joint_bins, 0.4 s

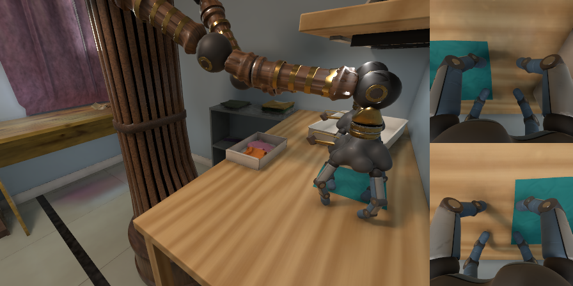R joints -35 50 46 42 -34 -82 -41, 795 11 819, 0 -1 -100, 68 74 0, 92, tips 0 -56 179, 56 0 179, 0 56 179, -57 0 179. L joints -21 34 36 68 -20 -94 -54, 770 243 829, 4 1 -100, -75 66 -2, 93, tips 0 56 179, 56 0 179, 0 -56 179, -56 0 179. Torso joints 483. Base. Camera 825 -540 1178, -62 68 -40, 75 66 -4

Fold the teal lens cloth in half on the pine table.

128 128 128 128 128 128 128 119 128 128 128 128 128 128 128 128 128 128 128 128 135 137 126 108 122 132 129 122 128 128 128 128 128 128 128 128 128 128 128 128 128 128 128 128
